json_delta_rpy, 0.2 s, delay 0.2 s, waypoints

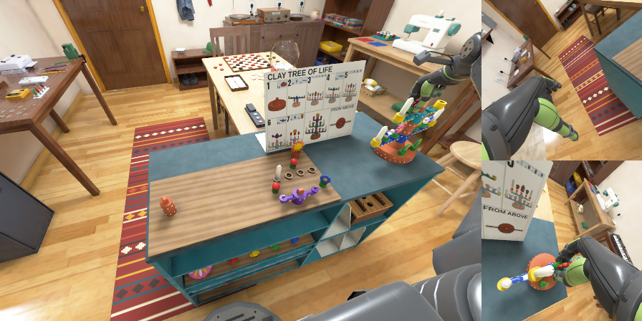R 466 -740 216, -5 -4 -100, 80 -59 -1, 15, tips 15 31 125, 23 61 125, 6 62 126, -10 43 56, -22 42 51. L 376 397 265, 1 0 -100, -100 0 -1, 96, tips 15 12 123, 21 -106 124, 4 -106 125, -13 -107 122, -28 -104 102. Base. Camera 98 -25 536, 67 -21 -71, -30 -95 0

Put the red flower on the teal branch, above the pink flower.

{"right": {"position": {"x": 0.0, "y": 0.0, "z": -6.0}, "grip": 0.01, "thumb": {"thumb_x": 1.0, "thumb_y": 17.0, "thumb_z": -5.1}, "index": {"index_x": -0.6, "index_y": -7.3, "index_z": -2.5}, "middle": {"middle_x": -0.5, "middle_y": -10.0, "middle_z": -4.0}, "ring": {"ring_x": -0.1, "ring_y": 0.3, "ring_z": -0.3}, "little": {"little_x": 0.7, "little_y": -0.8, "little_z": 0.3}}, "left": {"position": {"x": 0.1, "y": 0.3, "z": -0.2}, "rotation": {"roll": -0.2, "pitch": 0.6, "yaw": 0.1}}, "base": {"forward": 0.0, "left": -0.1, "turn_left": 0.0}}
